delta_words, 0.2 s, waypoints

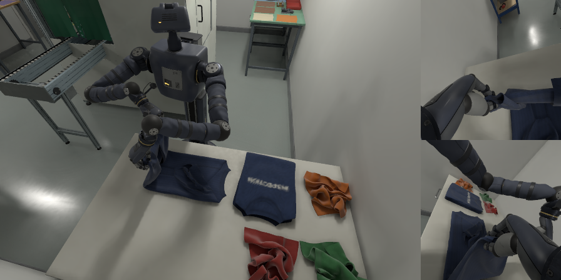R -240 703 706, 23 95 -21, 72 -31 -62, 2, tips 15 36 126, 22 53 126, 3 52 126, -13 49 122, -28 49 110. L -277 704 498, 17 98 5, 94 -18 30, 0, tips 17 -38 126, 23 -53 126, 9 -54 128, -13 -47 122, -28 -48 109. Base. Camera 1767, -1 75 66, 100 1 0

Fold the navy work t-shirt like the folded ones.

R left 16 away 1 cw 2 close 2t505540480i497478490m502489494r501494497l500501500 L left 25 away 1 cw 2 close 1t503462481i496522490m496514492r500500500l500500500 B498500518
